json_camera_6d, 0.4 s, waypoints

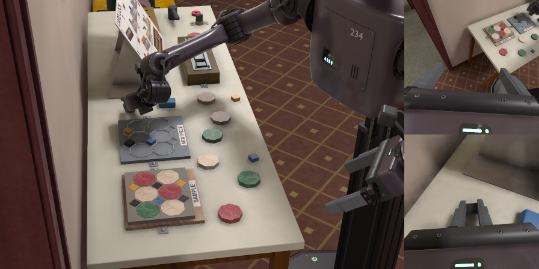R -224 -94 1960, -45 14 88, 82 -33 47, 21. L 239 86 1054, -66 37 65, 43 -52 73, 110. Base. Camera 1920, 0 -82 -57
{"right": {"position": [-0.224, -0.094, 1.960], "rotation": [-0.352, -0.935, -0.038, 0.818, -0.327, 0.473], "gripper": 0.021}, "left": {"position": [0.239, 0.086, 1.054], "rotation": [-0.613, -0.767, -0.188, 0.431, -0.525, 0.735], "gripper": 0.110}, "base": [0.000, 0.000, 0.000]}

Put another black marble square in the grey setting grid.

{"right": {"position": [-0.205, -0.104, 1.912], "rotation": [-0.406, -0.911, -0.069, 0.751, -0.376, 0.543], "gripper": 0.000}, "left": {"position": [0.239, 0.086, 1.054], "rotation": [-0.613, -0.767, -0.188, 0.431, -0.524, 0.735], "gripper": 0.110}, "base": [0.000, 0.000, 0.000]}
